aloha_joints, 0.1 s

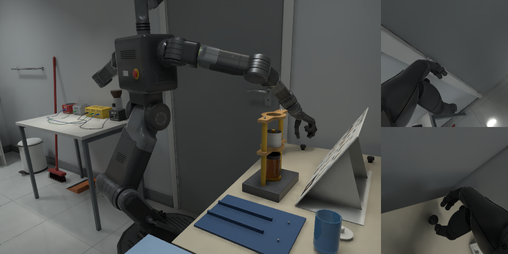R joints 70 51 -105 58 53 -36 71, 570 -496 75, 0 0 -100, 83 -55 0, 42, tips 15 18 124, 24 76 125, 7 75 125, -10 40 66, -22 39 60. L joints -20 63 44 132 66 -89 26, 325 426 344, 0 0 -100, -100 -10 0, 70, tips 15 -4 124, 24 -89 126, 6 -90 126, -10 -40 66, -22 -39 59. Torso joints 380. Base. Camera -683 -1126 503, 61 75 -27, 76 -64 -5
[-0.348, 1.102, 0.772, 2.298, 1.149, -1.559, 0.448, 0.73, 0.015, -0.004, 0.124, 0.024, -0.089, 0.126, 0.006, -0.090, 0.126, -0.010, -0.040, 0.066, -0.022, -0.039, 0.059, 1.222, 0.887, -1.828, 1.012, 0.925, -0.620, 1.242, 0.44, 0.015, 0.018, 0.124, 0.024, 0.076, 0.125, 0.007, 0.075, 0.125, -0.010, 0.040, 0.066, -0.022, 0.039, 0.060, 0.380, 0.000, 0.000, 0.000]

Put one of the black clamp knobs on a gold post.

[-0.348, 1.102, 0.772, 2.298, 1.149, -1.559, 0.448, 0.73, 0.015, -0.004, 0.124, 0.024, -0.089, 0.126, 0.006, -0.090, 0.126, -0.010, -0.040, 0.065, -0.021, -0.039, 0.059, 1.168, 0.847, -1.822, 0.941, 0.915, -0.572, 1.253, 0.44, 0.015, 0.018, 0.124, 0.023, 0.076, 0.125, 0.007, 0.075, 0.126, -0.009, 0.040, 0.066, -0.021, 0.040, 0.060, 0.380, 0.000, 0.000, 0.000]
